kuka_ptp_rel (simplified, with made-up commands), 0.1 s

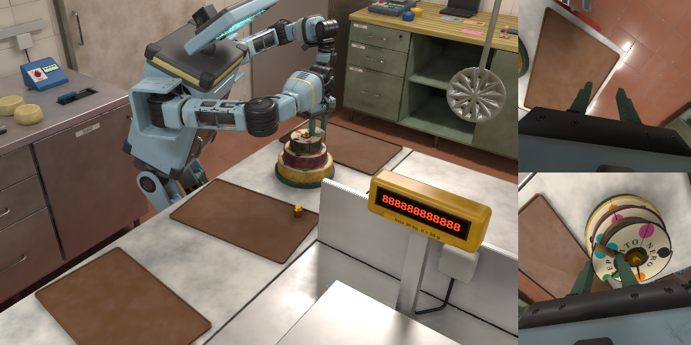R joints 116 5 -85 79 93 -96 -69, 492 37 159, 0 1 -100, -60 -80 -1, 40. L joints 120 71 -79 111 99 -106 41, 425 384 212, 0 0 -100, 1 100 0, 44. Torso joints 448. Base. Camera 847 -1522 1003, -29 79 -54, 94 34 -1

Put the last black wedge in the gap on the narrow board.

R: PTP_REL {A1 -0.13, A2 0.02, A3 -0.06, A4 0.00, A5 -0.10, A6 0.08, A7 -0.02}
R: GRIP(37.3)
